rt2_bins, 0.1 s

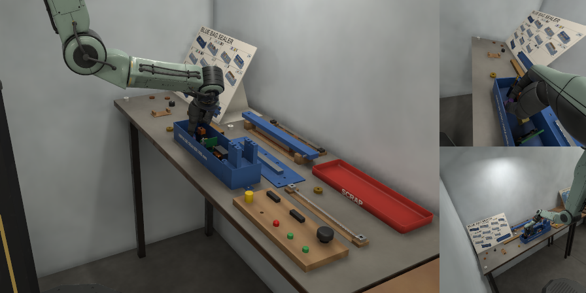R 497 42 55, -18 22 -96, 69 72 4, 0, tips 20 42 148, 22 69 150, 8 53 76, -14 50 68. Base. Camera -225 -1154 671, 51 74 -43, 83 -56 2

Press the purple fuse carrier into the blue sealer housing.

0 128 128 129 128 128 128 255 128 128 128 128 128 128 128 128 128 128 128 128 128 128 128
